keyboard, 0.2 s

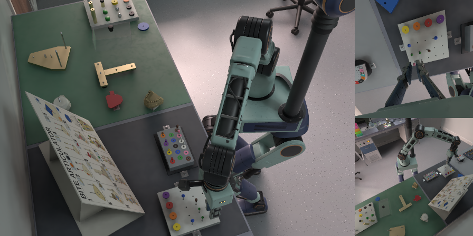R 87 1061 454, 0 100 0, -31 1 95, 15. Base. Camera 1138, -1 80 60, 100 1 0

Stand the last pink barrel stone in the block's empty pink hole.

> f6
